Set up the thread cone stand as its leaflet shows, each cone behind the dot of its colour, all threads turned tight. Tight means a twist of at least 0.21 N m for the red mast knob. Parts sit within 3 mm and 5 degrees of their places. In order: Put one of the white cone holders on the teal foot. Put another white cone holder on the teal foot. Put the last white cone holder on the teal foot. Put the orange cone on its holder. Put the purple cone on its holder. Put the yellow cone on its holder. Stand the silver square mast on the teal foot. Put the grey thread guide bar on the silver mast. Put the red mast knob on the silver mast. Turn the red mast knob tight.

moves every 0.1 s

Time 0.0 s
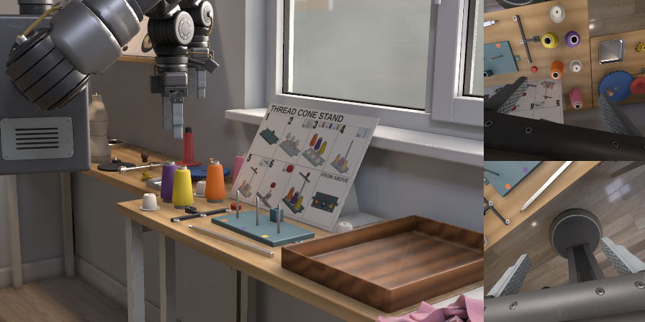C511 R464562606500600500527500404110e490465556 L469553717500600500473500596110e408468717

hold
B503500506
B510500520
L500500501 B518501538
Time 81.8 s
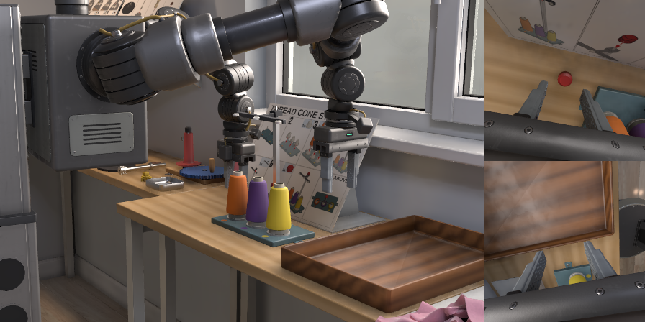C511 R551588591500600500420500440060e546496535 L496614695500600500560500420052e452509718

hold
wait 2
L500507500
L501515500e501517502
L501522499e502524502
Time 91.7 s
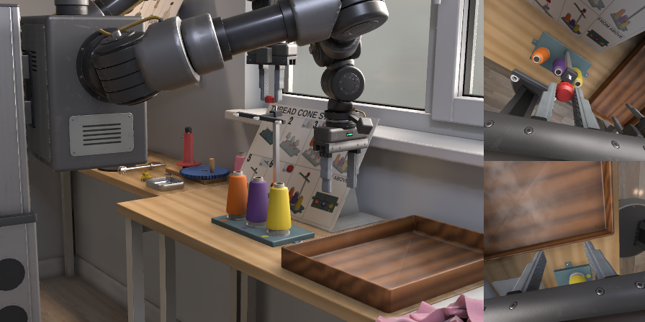C511 R551588591500600500420500440060e546496535 L518549650500600500584500445026e461467677

hold
hold
L501500502
L503501503
L504502503
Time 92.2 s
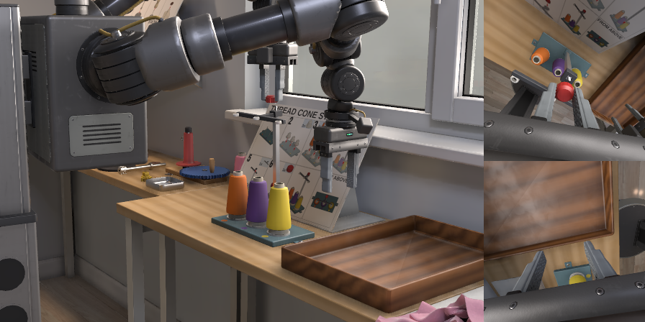C511 R551588591500600500420500440060e546496535 L518549651500600500584500445026e461467677

L504503503
L504503503
L504502503
L503502502
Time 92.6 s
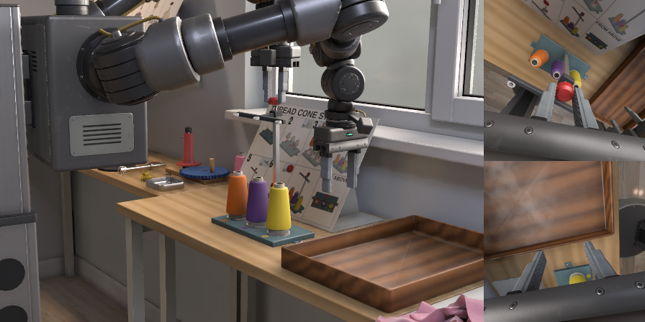C511 R551588591500600500420500440060e546496535 L520550652500600500584500445026e462468676

L502504502
L501505501
L500505501
L500505500
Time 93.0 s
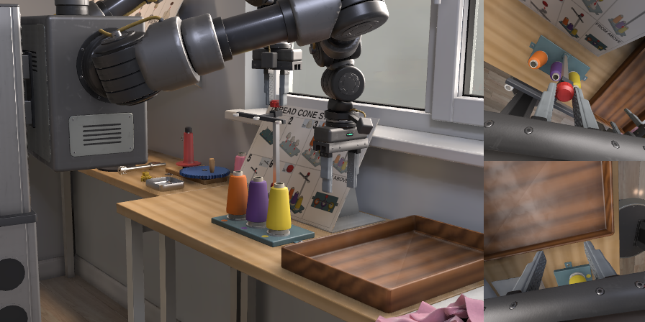C511 R551588591500600500420500440060e546496535 L521552653500600500584500445026e463469677

L500505500
hold
L500500500500500500500
L500500500
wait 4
L499500500
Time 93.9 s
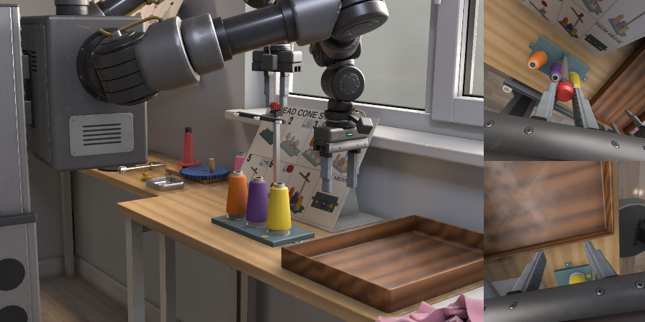C511 R551588591500600500420500440060e546496535 L521553653500600500584500445026e463470677

L500500500500505500500
L501500501500511500500
L501500501500515501500
L501500501500517500500
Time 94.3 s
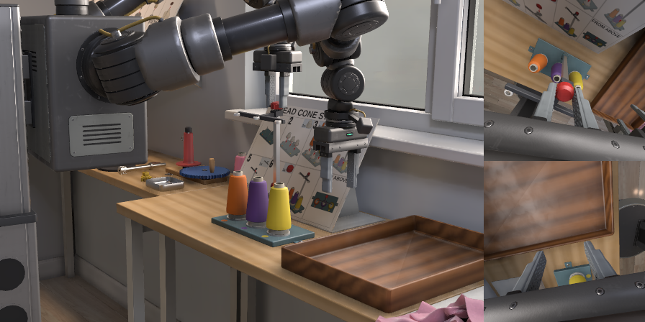C511 R551588591500600500420500440060e546496535 L521553653500600500576500435026e463470676

L501500501500530500500
L500500501500544500500
L500500500500551499500
L500500500500553499500
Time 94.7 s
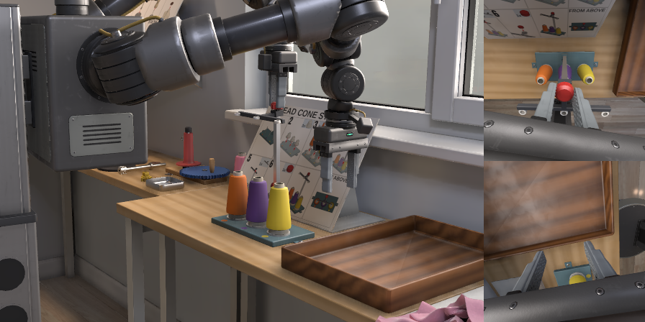C511 R551588591500600500420500440060e546496535 L521553653499600500530500405026e462467674

L500500500500552499500
L500500500499553499500e494489491
L500500499499553499500e496493494
L500500499499553499500
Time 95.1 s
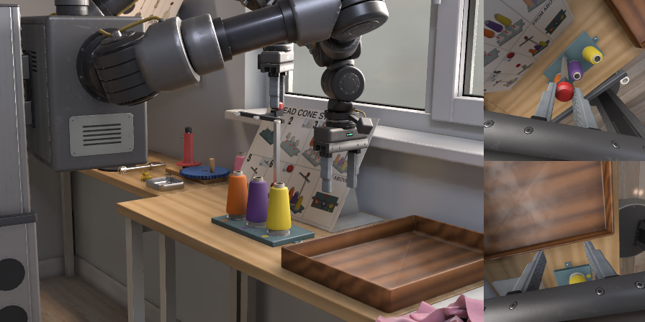C511 R551588591500600500420500440060e546496535 L521553653500600501456501410026e460463670

L500500500499552500500e500500501
L500501500499553500500e502503504
L500501500499553500500e502502502
L500501500499553500500e501500500
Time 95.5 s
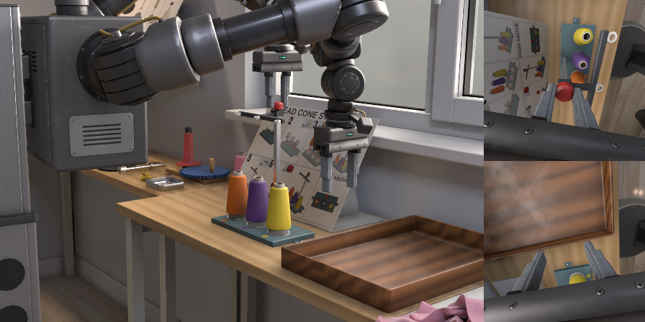C511 R551588591500600500420500440060e546496535 L522553653501600500406501465026e460463670

L499501499499553500500e502502502
L499501499499553500500
L500501500499552500500
L500501500500549500500
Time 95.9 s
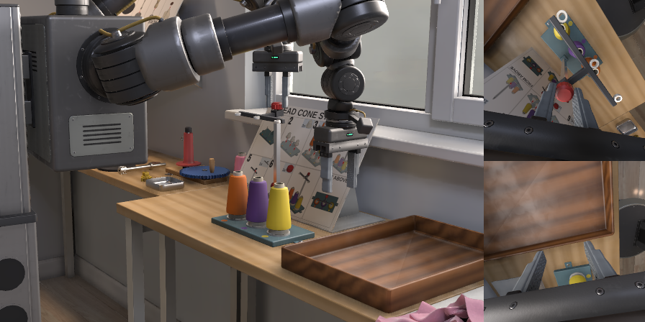C511 R551588591500600500420500440060e546496535 L522553653500600499408501538026e459462669

L500501500500533500500
hold
hold
hold
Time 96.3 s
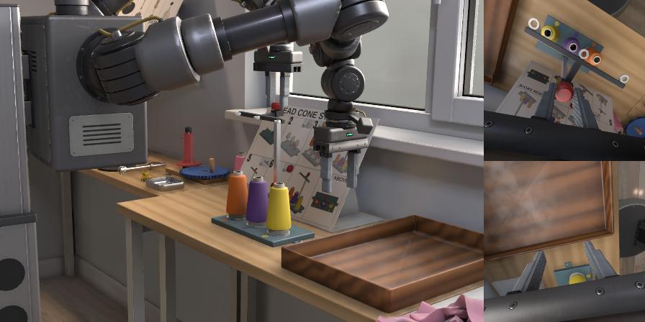C511 R551588591500600500420500440060e546496535 L522553653500600499423500563026e459460667

L500501500501500500512
hold
hold
L500500500
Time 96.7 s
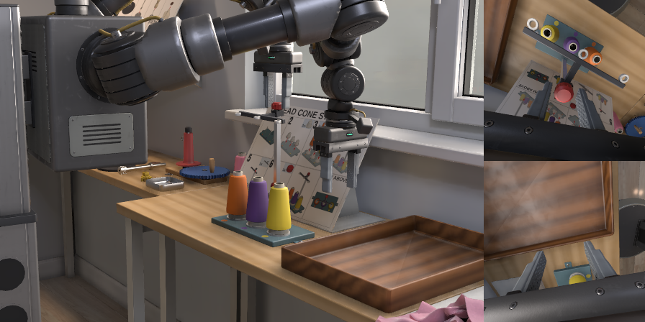C511 R551588591500600500420500440060e546496535 L522553653500600500423500564038e459460667

L500499500500488500500
L499499500500467500500
L500500501500451500500
L500500500500444500500
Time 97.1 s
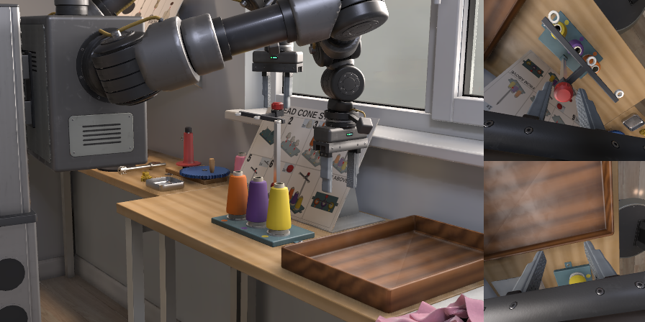C511 R551588591500600500420500440060e546496535 L521553653500600500404500529038e460462669

L500500500500444500500
L500500500500444500500
L500500500500444500500
L500500500500444500500
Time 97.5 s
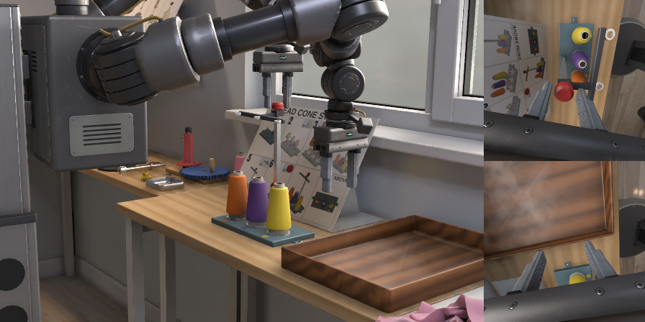C511 R551588591500600500420500440060e546496535 L522553653500600500413500451038e462467674

L499500500500445500500
L500500500500444500500
L500500500500444500500
L499500500500445500500e503507504
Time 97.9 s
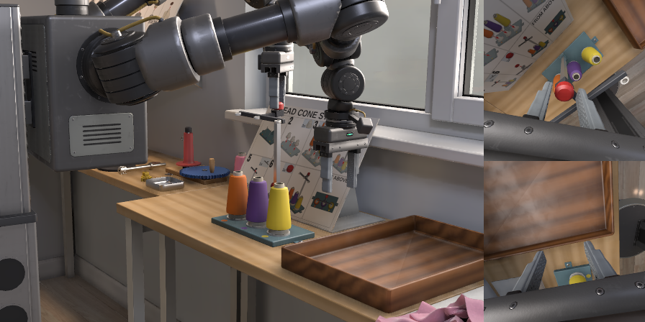C511 R551588591500600500420500440060e546496535 L522553653500600500475500403038e464471678

L500500500500445500500e502503501
L500500500500445501500e501500499
L500500500500444501500e500499499
L499500500500445500500e500500500
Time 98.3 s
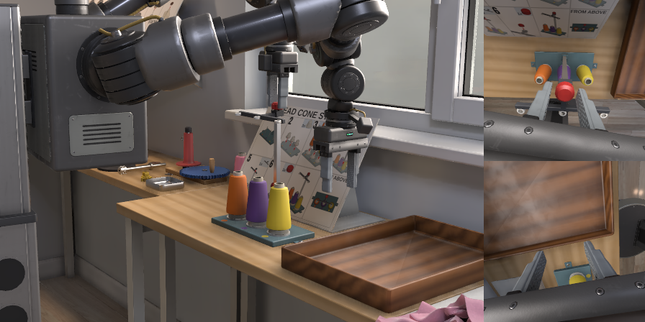C511 R551588591500600500420500440060e546496535 L522553653500600500551500414038e464472678

L499500500500444500500e499500500
L500500500500444500500e500501500
L500500500500444500500e500499499
L500500500500444500500e500499500
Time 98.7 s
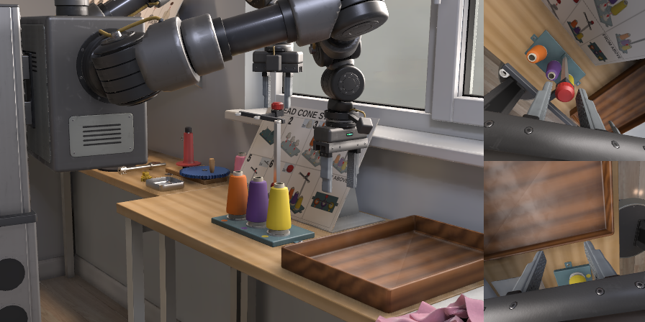C511 R551588591500600500420500440060e546496535 L522553653500600500597500478038e464472678

L499500500500445500500e501500500
L500500500500445500500e500500500
L500500500500444500500e501501500
L500499500500444501500e500500499
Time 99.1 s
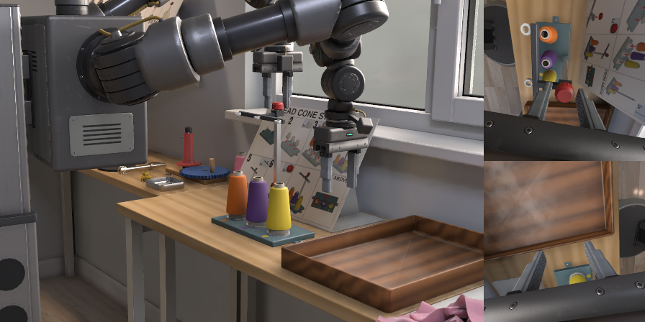C511 R551588591500600500420500440060e546496535 L522553653500600500584500554038e464472678

L499500500499445500500e500500500
L500500500500444500500e499500501
L500500500500445500500e500500500
L500499500500445500500e501501501
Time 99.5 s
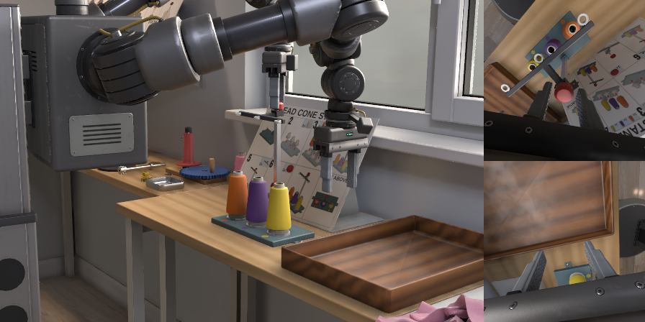C511 R551588591500600500420500440060e546496535 L522553653500600500520500598038e464472678

L499500500500456500500
L500500500500477500500
hold
hold
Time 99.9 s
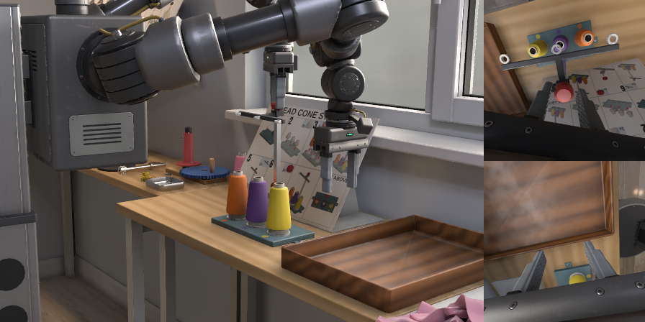C511 R551588591500600500420500440060e546496535 L522553653500600500480500598038e465473679

L499499500500500500462
hold
hold
L500500500
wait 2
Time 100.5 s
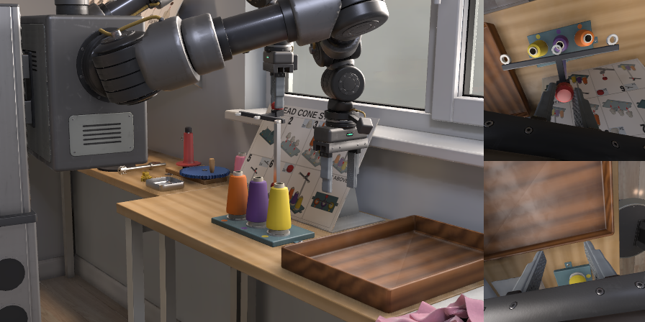C511 R551588591500600500420500440060e546496535 L522553653500600500480500598026e465473679

L500500500500513500500
L500500500500535500500
L500500500500551500500e495489493
L499500499500557500500
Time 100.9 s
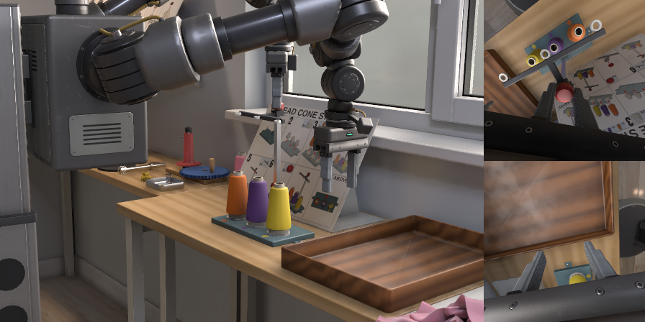C511 R551588591500600500420500440060e546496535 L522553653500600500522500598026e464471677

L499500499499558500500
L500500499499559500500e494488491
L500500500499558500500
L499500500500558500500
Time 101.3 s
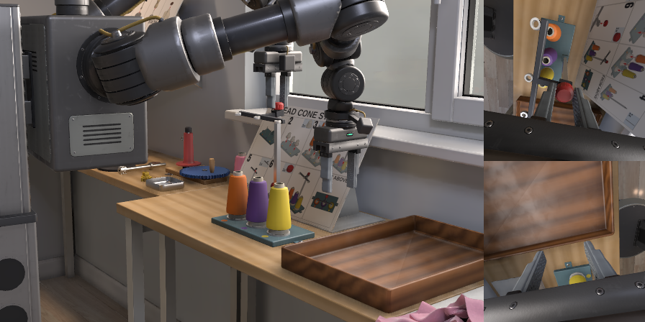C511 R551588591500600500420500440060e546496535 L522553653500600500587500549026e461466673

L499501500500558500500
L500501500500558500500
L500501500500558500500e499497495
L500501500500558500500e500499499
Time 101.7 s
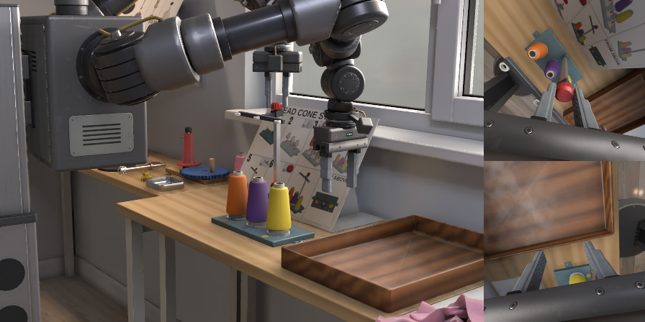C511 R551588591500600500420500440060e546496535 L521553653500600500595500469026e460463670

L500501500500557500500e501501501
L500501500499558500500e501502502
L500501500499559500500e501502502
L500501500499558500500e500500501
